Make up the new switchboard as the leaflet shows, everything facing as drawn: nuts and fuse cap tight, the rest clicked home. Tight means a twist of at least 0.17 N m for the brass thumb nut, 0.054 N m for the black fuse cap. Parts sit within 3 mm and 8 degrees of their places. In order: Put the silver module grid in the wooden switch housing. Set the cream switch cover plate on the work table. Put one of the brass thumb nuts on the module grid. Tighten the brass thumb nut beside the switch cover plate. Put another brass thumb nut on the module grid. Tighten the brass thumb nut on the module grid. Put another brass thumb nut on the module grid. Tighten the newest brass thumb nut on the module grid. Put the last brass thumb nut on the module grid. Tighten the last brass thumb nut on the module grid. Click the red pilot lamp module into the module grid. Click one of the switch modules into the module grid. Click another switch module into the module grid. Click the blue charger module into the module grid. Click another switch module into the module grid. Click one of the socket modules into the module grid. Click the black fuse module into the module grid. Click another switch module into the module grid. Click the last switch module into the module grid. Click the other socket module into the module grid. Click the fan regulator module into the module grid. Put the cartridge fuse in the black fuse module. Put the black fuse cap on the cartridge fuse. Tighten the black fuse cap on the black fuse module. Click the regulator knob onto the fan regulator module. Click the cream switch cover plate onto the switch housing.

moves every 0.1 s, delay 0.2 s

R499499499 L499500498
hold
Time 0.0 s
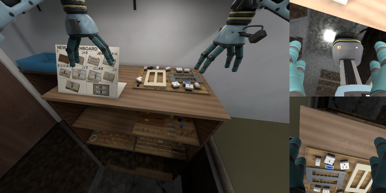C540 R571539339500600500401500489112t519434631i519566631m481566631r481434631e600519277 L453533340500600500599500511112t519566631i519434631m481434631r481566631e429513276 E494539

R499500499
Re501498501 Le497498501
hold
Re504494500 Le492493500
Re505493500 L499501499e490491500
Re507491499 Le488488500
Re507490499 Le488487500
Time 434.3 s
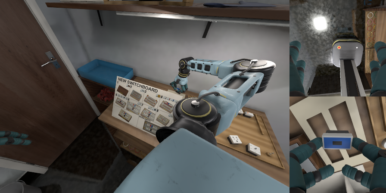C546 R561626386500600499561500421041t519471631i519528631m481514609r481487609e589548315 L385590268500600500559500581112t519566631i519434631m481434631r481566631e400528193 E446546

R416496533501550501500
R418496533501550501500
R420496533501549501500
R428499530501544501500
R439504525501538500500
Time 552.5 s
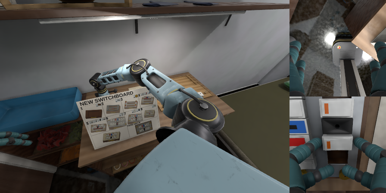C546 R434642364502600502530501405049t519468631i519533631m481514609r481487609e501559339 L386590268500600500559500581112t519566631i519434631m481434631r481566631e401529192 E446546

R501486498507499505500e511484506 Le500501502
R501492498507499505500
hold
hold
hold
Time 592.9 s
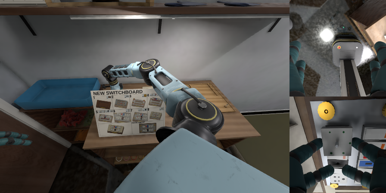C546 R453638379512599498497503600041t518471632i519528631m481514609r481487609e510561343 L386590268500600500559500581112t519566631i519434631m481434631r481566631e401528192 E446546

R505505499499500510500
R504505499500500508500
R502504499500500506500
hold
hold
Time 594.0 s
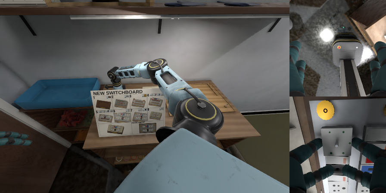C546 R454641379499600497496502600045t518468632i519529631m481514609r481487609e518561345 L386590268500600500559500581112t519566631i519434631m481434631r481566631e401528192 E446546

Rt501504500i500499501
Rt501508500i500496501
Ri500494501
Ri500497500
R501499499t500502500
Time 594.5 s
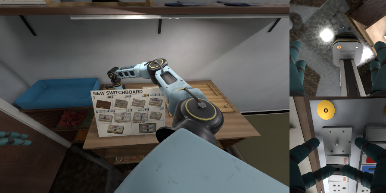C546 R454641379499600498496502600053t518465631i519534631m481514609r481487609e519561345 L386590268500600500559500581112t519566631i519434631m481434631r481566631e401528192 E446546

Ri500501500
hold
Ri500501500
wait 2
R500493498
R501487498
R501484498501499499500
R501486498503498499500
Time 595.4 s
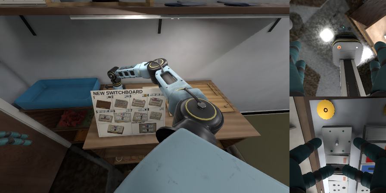C546 R454640379499600498496502600049t519467631i519532631m481514609r481487609e519561345 L386590268500600500559500581112t519566631i519434631m481434631r481566631e401528192 E446546

R501490498
hold
hold
hold
hold
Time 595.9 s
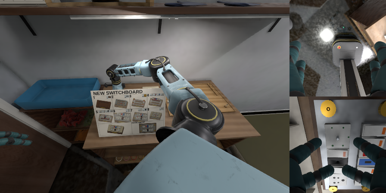C546 R454636379500600500495500600049t519467631i519532631m481514609r481487609e520559345 L386590268500600500559500581112t519566631i519434631m481434631r481566631e401528192 E446546

Rt500516500i500490500
hold
Ri500490500
Ri500490500
hold
hold
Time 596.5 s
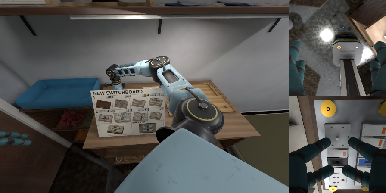C546 R454636379500600500495500600025t519482631i519523631m481514609r481487609e520559345 L386590268500600500559500581112t519566631i519434631m481434631r481566631e401528192 E446546

hold
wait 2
R500503499
R500506499
R501508498
R501507498
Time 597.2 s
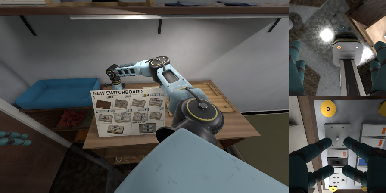C546 R454636379500600500495500600018t519483631i519517631m481514609r481487609e520559345 L386590268500600500559500581112t519566631i519434631m481434631r481566631e401528192 E446546

R501507498
R501506499
R501506499
R501507499i500500499
R501507499503500500500
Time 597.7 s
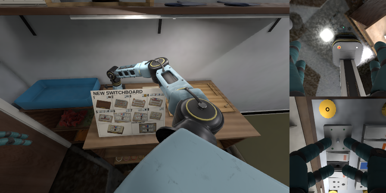C546 R454639379500600500495500600017t519483631i519517631m481514609r481487609e520560345 L386590268500600500559500581112t519566631i519434631m481434631r481566631e401528192 E446546

R500506499504500500500
R500506499504500499500t500499501i500499500
R501506500502500499500t501498502
R501506501497500499500t501496503
R501506502493500499500t501495504
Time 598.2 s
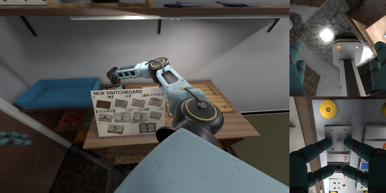C546 R454640379499600503495497600016t518485630i519517630m481514609r481487609e520560346 L385590268500600500559500581112t519566631i519434631m481434631r481566631e400529194 E446546

R501506502492500498500t502493504
Rt502492504
Rt501492503
Rt501492501i500501501
R500507498t500492500
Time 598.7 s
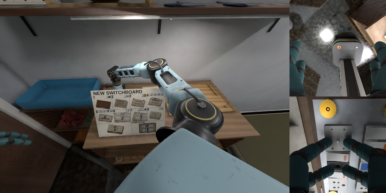C546 R454639380499600495494505600016t519484632i519516631m481514609r481487609e517561345 L385590268500600500559500581112t519566631i519434631m481434631r481566631e400529193 E446546

Rt500492499i500502502
Rt499493498i500504503
Rt499497498
R500501497t499504499
R500492498t500506500i500505503
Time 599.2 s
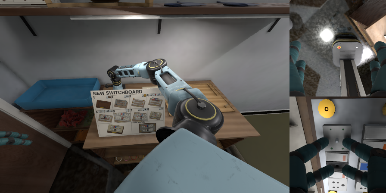C546 R454640380500600496495504600022t519477631i519515630m481514609r481487609e517561345 L385590268500600500559500581112t519566631i519434631m481434631r481566631e400529193 E446546

R500484498t500506501i500506503
R500477499
R501476498i500500499
Ri500497498
hold
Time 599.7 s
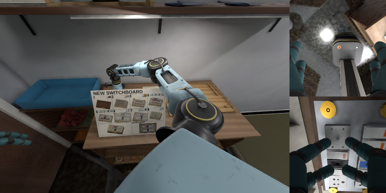C546 R454636379500600496495504600021t518483631i519520633m481514609r481487609e519559345 L386590268500600500559500581112t519566631i519434631m481434631r481566631e401528192 E446546

R501497499500500500500
hold
hold
B499499499
R501499498 B496495490
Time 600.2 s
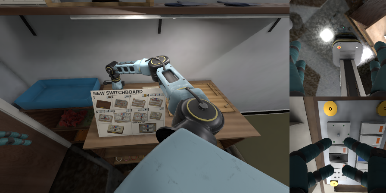C546 R454632379500600496494504600018t518483631i519517631m481514609r481487609e520558345 L386590268500600500559500581112t519566631i519434631m481434631r481566631e401528192 E446546

B489487473
B481479455
B474473443
B472470437
B473471440
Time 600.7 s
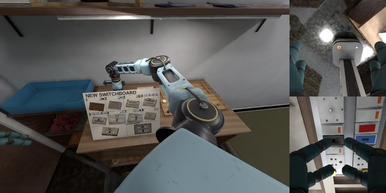C546 R456632379501600496494504600018t518483631i519517631m481514609r481487609e523558346 L386591268501600500558499581112t519566631i519434631m481434631r481566631e403528193 E446546

B478477450
B485485467
B494493485
hold
hold
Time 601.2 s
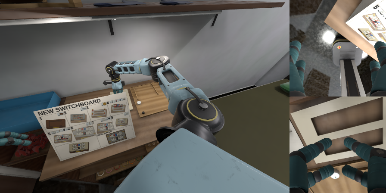C547 R453632378500600495494505600018t518483631i519517631m481514609r481487609e517558344 L385589267500600499559501581112t519566631i519434631m481434631r481566631e399528191 E446546

hold
hold
hold
hold
hold
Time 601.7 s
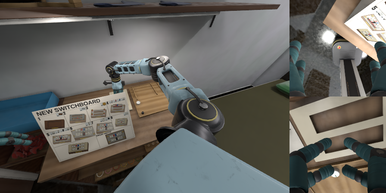C546 R455632379500600496494504600018t518483631i519517631m481514609r481487609e520558345 L386590268500600500559500581112t519566631i519434631m481434631r481566631e401528192 E446546

R501499499
R511499499500502500500
R524499501500505500500
R542499502501508500500
R556499503501511500500
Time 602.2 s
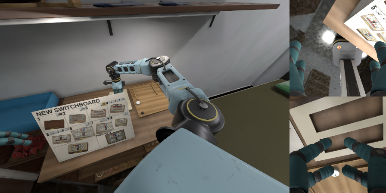C546 R455632379500600496495504600018t518483631i519517631m481514609r481487609e521558346 L386590268500600500559500581112t519566631i519434631m481434631r481566631e401528192 E446546

R569498504501514500500
R578498505500516500500
R583499505500517500500
R586499505500517500500
R586499505500517499500
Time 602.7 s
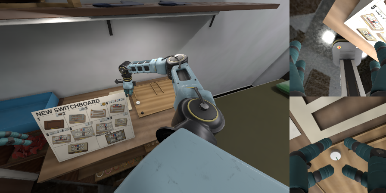C546 R476632381499600497510503599018t518483631i519517631m481514609r481487609e542556346 L386590268500600500559500581112t519566631i519434631m481434631r481566631e401528192 E446546

R586499506500517499500
R586499506500518499500
R586499506500518499500
R586499505500518499500e543502467
R585499505500517499500e539503467
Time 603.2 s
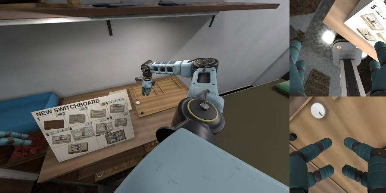C546 R513632384498600498535502594018t518483631i519517631m481514609r481487609e571556334 L385590268500600500559500581112t519566631i519434631m481434631r481566631e400528192 E446546

R585499505500517499500
R585500505500517499500
R585499506501518499500
R584499506501518499500
R584499506501517499500e514502482
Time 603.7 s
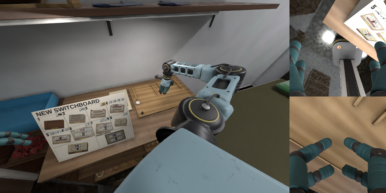C546 R546632386498600498556502583018t518483631i519517631m481514609r481487609e585557322 L385590268500600500559500581112t519566631i519434631m481434631r481566631e400529193 E446546

R584499506501517498500e511504484
R584499506501517498500
R582500506501517498500
R575502505501516499500
R563507504501513499500
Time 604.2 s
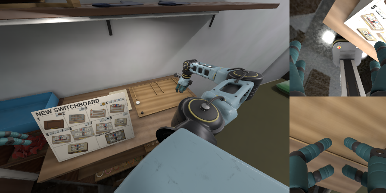C546 R576632389499600500573501569018t518483631i519517631m481514609r481487609e589557316 L385590268500600500559500581112t519566631i519434631m481434631r481566631e400528193 E446546

R543514503500509499500
R524519502
R509515501
hold
R500502499501500499500
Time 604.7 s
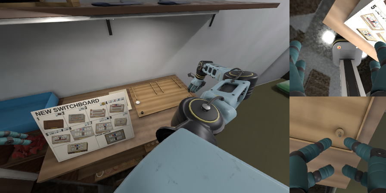C546 R599635391499600499583501556018t518483631i519517631m481514609r481487609e587559318 L385589268500600500559500581112t519566631i519434631m481434631r481566631e400528193 E446546

hold
hold
hold
R501509496
R502517494e499509498
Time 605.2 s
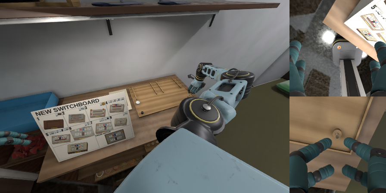C546 R600638391500600500583500555018t518483631i519517631m481514609r481487609e587559319 L385589268500600500559500581112t519566631i519434631m481434631r481566631e400528193 E446546

R502522494e497509501
R501520496e496509502
R500515498
R500511499
hold
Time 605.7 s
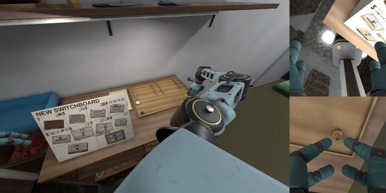C546 R600644390500600500583500555018t518483631i519517631m481514609r481487609e586562319 L385590268500600500559500581112t519566631i519434631m481434631r481566631e400529193 E446546

R500503498501500500500
R500500498
hold
hold
hold
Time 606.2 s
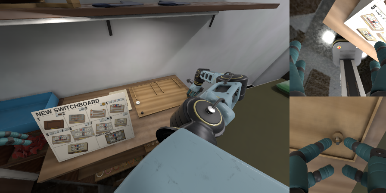C546 R600647390500600500583500555018t518483631i519517631m481514609r481487609e586563320 L385590268500600500559500581112t519566631i519434631m481434631r481566631e400529193 E446546

Rt500507500i500492500
hold
hold
hold
hold
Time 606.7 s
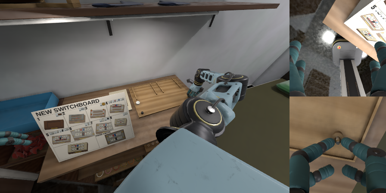C546 R600647390500600501583500555007t518489631i519512632m481514609r481487609e586563320 L385590268500600500559500581112t519566631i519434631m481434631r481566631e400529193 E446546

Rt501502500i500498499
Ri500497499
Rt501503500i500497498
Ri500496498
Ri500496497
Rt500502498
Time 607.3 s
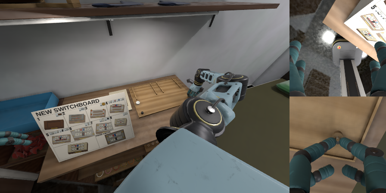C546 R600647390500600501583500555003t519490631i519510631m481514609r481487609e586563320 L385590268500600500559500581112t519566631i519434631m481434631r481566631e400529193 E446546

Rt499502498i500495498
Rt499502497
hold
R500497499
R500494499
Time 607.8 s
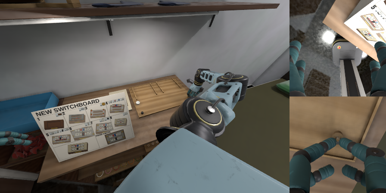C546 R600647390500600501583500555003t519491631i519510630m481514609r481487609e586563320 L385590268500600500559500581112t519566631i519434631m481434631r481566631e400529193 E446546

R500489499
R500485498
R496481497
R489477496
R483478495
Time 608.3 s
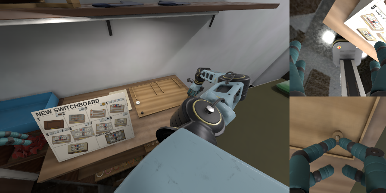C546 R600645390500600501583499555003t518490630i519509630m481514609r481487609e587562319 L385590268500600500559500581112t519566631i519434631m481434631r481566631e400529193 E446546

R479484494
R482491495
R488496496
hold
hold
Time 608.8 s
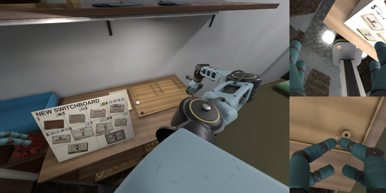C546 R595638389500600501583499555003t518490630i519509630m481514609r481487609e590559315 L385590268500600500559500581112t519566631i519434631m481434631r481566631e400529193 E446546

hold
hold
B501501505
B503504518
B506508536
B509512552
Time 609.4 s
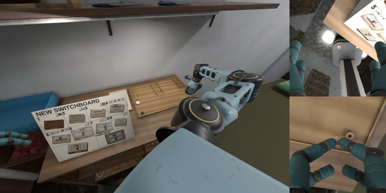C546 R593638388500600500583500555003t518490630i519509630m481514609r481487609e590559315 L385590268500600500559500581112t519566631i519434631m481434631r481566631e400529193 E446546

B511514562
B511514563
B509512555
B507509541
B503504522
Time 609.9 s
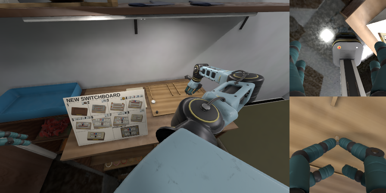C546 R593638388500600501583499555003t518490630i519509630m481514609r481487609e590559315 L385590267500600500558500581112t519566631i519434631m481434631r481566631e401529192 E446546

hold
hold
hold
hold
hold
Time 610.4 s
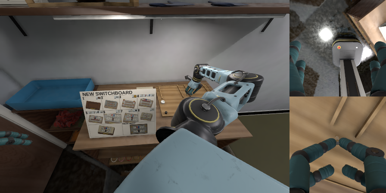C546 R593638388500600500583500555002t518490630i519509630m481514609r481487609e590559315 L385590268500600500559500581112t519566631i519434631m481434631r481566631e400528193 E446546

hold
hold
hold
hold
hold
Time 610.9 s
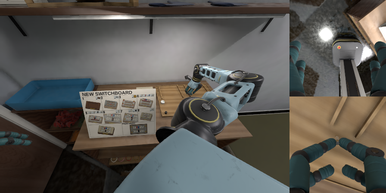C546 R593638388500600501583500555002t518490630i519509630m481514609r481487609e590559315 L385590268500600500558500581112t519566631i519434631m481434631r481566631e400529193 E446546

R498488498
R494478498500499500500
R480470496500496500500
R464470495500492500500
R444477493500488500500
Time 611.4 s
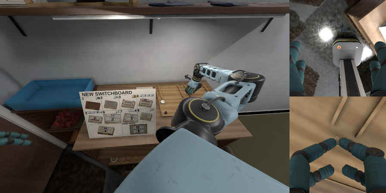C546 R592635388500600501583500555002t518490630i519509630m481514609r481487609e590558314 L385590268500600500559500581112t519566631i519434631m481434631r481566631e400529193 E446546

R430486492501485500500e498497502
R421493491500483500500e495499508
R417496491500482500500e490501516
R416497491500481500500e486501521
R415497491500481500500e482501525
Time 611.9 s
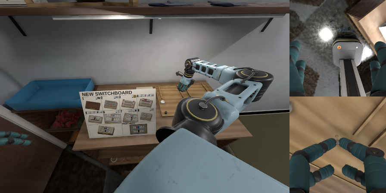C546 R572627386501600501574498568002t518490630i519509630m481514609r481487609e591555313 L385590268500600500559500581112t519566631i519434631m481434631r481566631e400529193 E446546

R415497491501481500500e478501529
R415496491501482501500e473502532
R416496491501482501500
R416496491501482501500
R416497491500482501500
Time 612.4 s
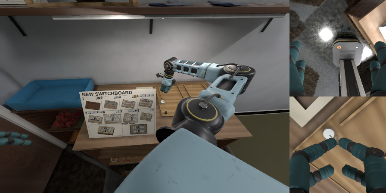C546 R539626384501600502554497584002t518490630i519509630m481514609r481487609e584555323 L385590268500600500559500581112t519566631i519434631m481434631r481566631e400528193 E446546

R416497491500482500500
R415497491501482500500
R415497491501482501500
R415497491501482501500e438500528
R415496491501482501500
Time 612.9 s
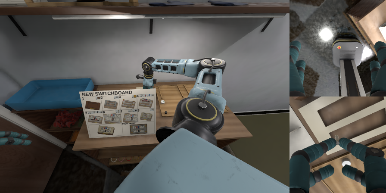C546 R502625381501600503529497596002t518490630i519509630m481514609r481487609e563556339 L385590268500600500559500581112t519566631i519434631m481434631r481566631e400528192 E446546

R416496491501482501500
R417496492502482501500
R424500492501483501500
R435505493501486501500
R457513495501490501500
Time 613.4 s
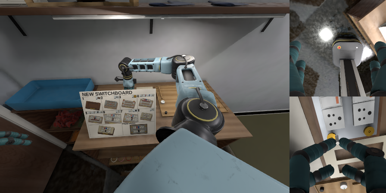C546 R469624378500600504505496600002t518490630i519509630m481514609r481487609e536557347 L385590268500600500559500581112t519566631i519434631m481434631r481566631e401528192 E446546

R477519497
R492516499
R499510499
hold
hold
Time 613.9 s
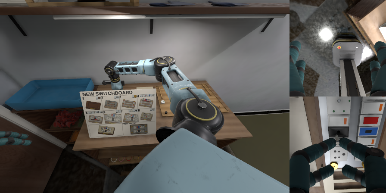C546 R455629377500600504494496600002t518490630i519509630m481514609r481487609e525559346 L386590268500600500559500581112t519566631i519434631m481434631r481566631e401528192 E446546

hold
hold
R501503501501501500500
R501507503
R501509503
R501509502501500500500
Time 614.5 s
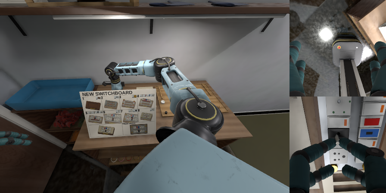C546 R454631377499600505494495600002t518490630i519509630m481514609r481487609e525559346 L386590268500600500559500581112t519566631i519434631m481434631r481566631e401528192 E446546

hold
hold
hold
hold
hold
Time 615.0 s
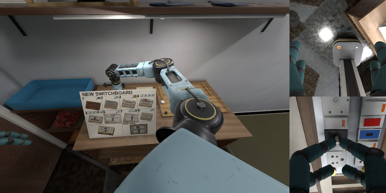C546 R455634378499600506495494600002t518490630i519509630m481514609r481487609e524561346 L386590268500600500559500581112t519566631i519434631m481434631r481566631e401528192 E446546

R500500499500500502500
R501500499500500504500
R501500498500500506500
R501500498500500507500
R501500498499500507500
R501500499499500507500
R501501499499499507500
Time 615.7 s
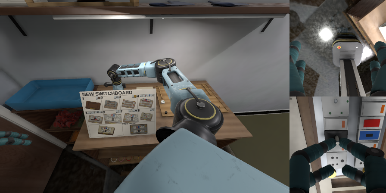C546 R455634378494600506495494600002t518490630i519509630m481514609r481487609e527561346 L386590268500600500559500581112t519566631i519434631m481434631r481566631e401528192 E446546

R501501499499499507500
R501500499499499508500
R502500499500500508500
R501500499500500508500
R501501498500500507500
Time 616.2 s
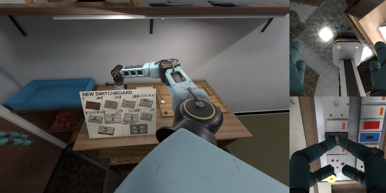C546 R454635378483598504495495600002t518490630i519509630m481514609r481487609e533561346 L386590268500600500559500581112t519566631i519434631m481434631r481566631e401528192 E446546

R501500498499500507500
R501500499499500507500
R501500499499500507500
R501501499499499507500
R501501499499499507500
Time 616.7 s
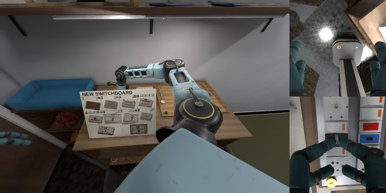C546 R454635378475597504495495600002t518490630i519509630m481514609r481487609e537562346 L385590268500600500559500581112t519566631i519434631m481434631r481566631e401528192 E446546

R501500499500500508500
R501500498500500508500
R501500499500500507500
R500501498499500507500
R500500499499500507500
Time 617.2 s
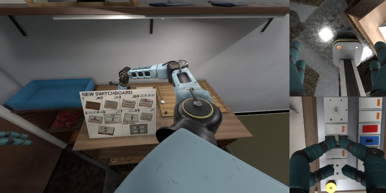C546 R454636378464593503496495600002t518490630i519509630m481514609r481487609e542563346 L385590268500600500559500581112t519566631i519434631m481434631r481566631e401528192 E446546

R500500499499500507500
R501500499500499507500
R501501499500499507500
R501501499500500507500
R500500498499500505500
